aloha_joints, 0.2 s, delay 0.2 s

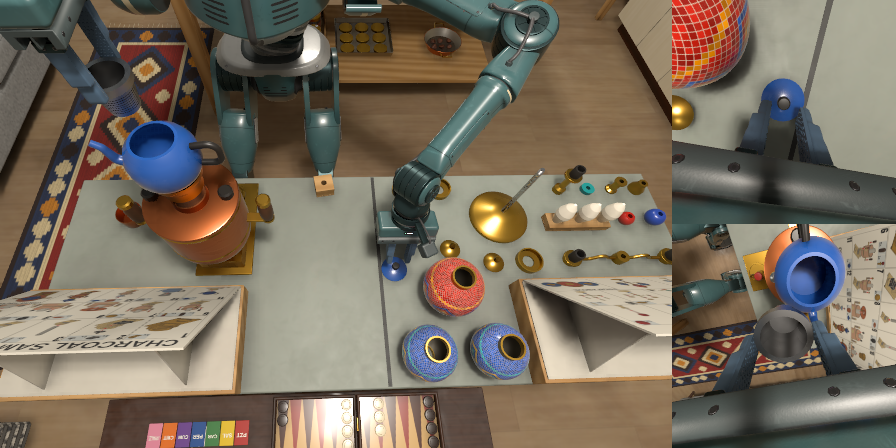R joints 137 28 -106 83 -49 103 143, 426 -129 466, -1 0 -100, 100 2 -1, 59. L joints 89 53 -112 97 -107 57 50, 516 288 64, 27 0 -96, -1 -100 0, 28. Torso joints 358. Base. Camera 777 129 770, -43 4 -90, 3 100 2
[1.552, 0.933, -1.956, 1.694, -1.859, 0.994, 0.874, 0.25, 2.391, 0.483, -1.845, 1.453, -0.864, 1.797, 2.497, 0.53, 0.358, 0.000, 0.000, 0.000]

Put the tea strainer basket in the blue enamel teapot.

[1.553, 0.934, -1.955, 1.695, -1.858, 0.995, 0.873, 0.25, 2.335, 0.317, -1.863, 1.221, -0.878, 1.801, 2.439, 0.44, 0.357, 0.000, 0.000, 0.000]
